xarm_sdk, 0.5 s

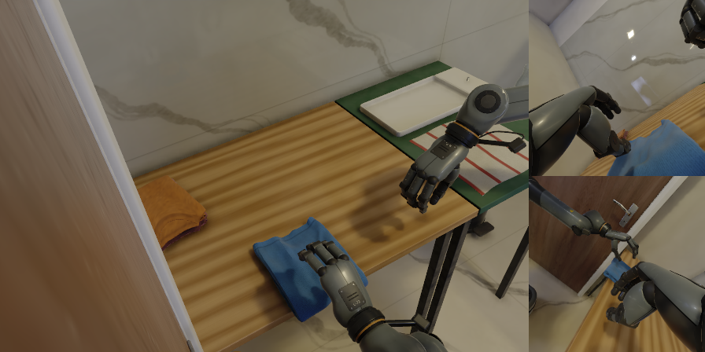R 482 -27 116, 0 15 -99, -3 99 15, 23, tips 17 27 124, 25 66 125, 6 66 125, -14 67 121. L 478 236 93, 84 -1 -54, -54 -2 -84, 51, tips 16 -13 124, 27 -81 125, 6 -81 125, -16 -81 121. Base. Camera 74 512 766, 69 -30 -66, -48 -87 -10
right.set_servo_cartesian([481.7, -27.2, 115.5, 171.3, 0.3, -178.1])
right.set_gripper_position(201)
right.move_thumb(16.9, 27.1, 123.7)
right.move_index(25.3, 66.4, 124.6)
right.move_middle(5.6, 66.4, 124.6)
right.move_ring(-14.4, 67.0, 120.8)
left.set_servo_cartesian([477.9, 236.0, 92.5, -122.9, -1.2, -90.2])
left.set_gripper_position(455)
left.move_thumb(16.5, -12.8, 123.9)
left.move_index(26.6, -80.6, 124.6)
left.move_middle(5.6, -80.8, 124.6)
left.move_ring(-15.6, -80.8, 121.3)
base.move(0.0, 0.0, 0.0)

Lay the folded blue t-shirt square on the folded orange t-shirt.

right.set_servo_cartesian([481.5, -27.0, 115.5, 171.3, 0.3, -178.2])
right.move_thumb(16.6, 26.7, 123.9)
right.move_index(25.1, 66.9, 124.7)
right.move_middle(5.6, 66.0, 124.7)
right.move_ring(-14.8, 67.0, 120.8)
left.set_servo_cartesian([421.5, 237.3, 77.0, -114.5, -1.1, -90.3])
left.set_gripper_position(452)
left.move_thumb(16.6, -13.1, 123.0)
left.move_index(26.5, -80.8, 124.6)
left.move_ring(-15.9, -80.9, 121.3)
